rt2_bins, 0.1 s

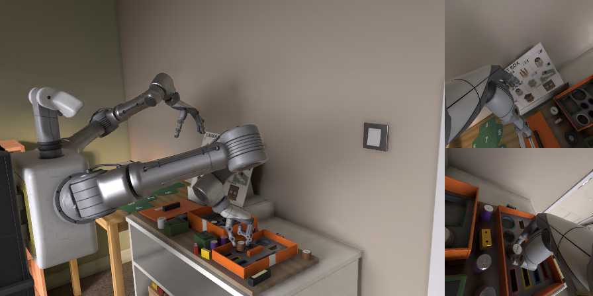R 570 -219 68, 0 0 -100, 83 -55 0, 14, tips 15 29 134, 17 70 135, 7 48 68, -11 47 61. L 648 186 389, 0 0 -100, -100 0 0, 104, tips 9 10 133, 25 -112 135, 6 -113 135, -11 -113 131. Base. Camera -212 -1167 665, 59 78 -21, 79 -61 -4

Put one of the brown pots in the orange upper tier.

0 128 128 126 128 128 128 254 128 128 128 128 128 128 128 128 128 128 128 128 128 128 128 128 128 128 0 128 128 128 128 128 128 128 128 128 128 128 128 128 128 128
